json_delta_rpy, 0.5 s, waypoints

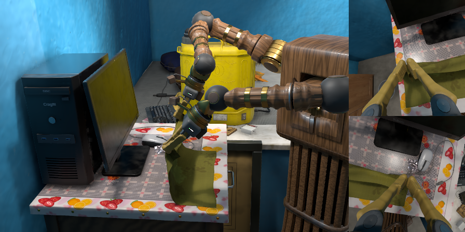R 432 -363 167, 32 -33 -89, -72 -70 0, 1. L 619 -176 168, 50 -48 -72, -69 -73 0, 1. Camera 1169 595 645, -56 -74 -37, -79 61 -4

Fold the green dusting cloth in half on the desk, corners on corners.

{"right": {"position": {"x": -32.5, "y": 31.6, "z": -55.0}, "rotation": {"roll": 0.0, "pitch": 0.0, "yaw": -0.2}, "grip": 0.00}, "left": {"position": {"x": -33.4, "y": 38.7, "z": -55.0}, "grip": 0.00}}
